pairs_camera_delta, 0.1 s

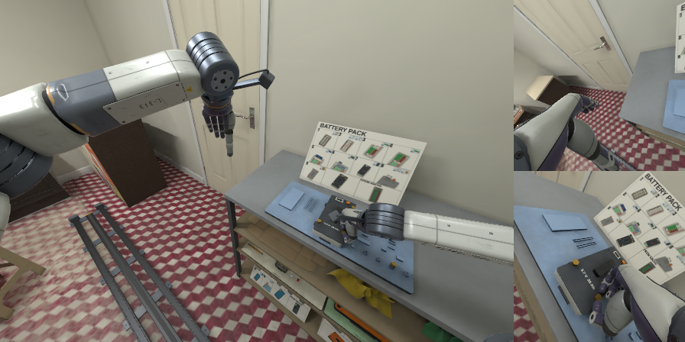R 299 216 588, 1 82 57, 19 -56 81, 8, tips 18 31 107, 18 63 108, 6 44 74, -10 40 66, -21 40 59. L -83 -82 490, 0 81 58, 23 57 -79, 96, tips 15 12 123, 21 -106 124, 4 -106 125, -13 -107 122, -28 -104 102. Base. Camera 560, 0 -81 -58

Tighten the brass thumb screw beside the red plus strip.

R: position x=+0 y=-1 z=+1 rotation rx=-0.1 ry=-19.6 rz=-13.5 grip=-1 thumb thumb_x=+0 thumb_y=+0 thumb_z=+0 index index_x=+0 index_y=+0 index_z=+0 middle middle_x=+0 middle_y=+0 middle_z=+0 ring ring_x=+0 ring_y=+0 ring_z=+0 little little_x=+1 little_y=+0 little_z=+0 | L: position x=+0 y=+0 z=+1
